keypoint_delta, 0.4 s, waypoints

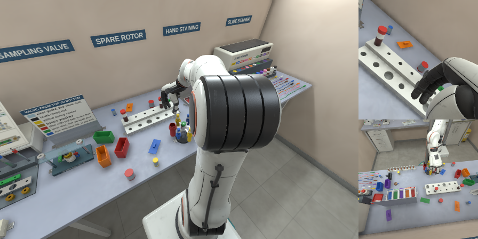R -49 519 616, 1 100 -4, -63 4 77, 48, tips 21 32 176, 33 101 178, 9 101 178, -14 57 94, -31 55 84. Base. Head -32 45. Camera 702, 0 70 71, 100 0 0

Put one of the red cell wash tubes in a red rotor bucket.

R434504641481502503514497513t500501500i500500500m500499500r500500500l500501500 B500500500
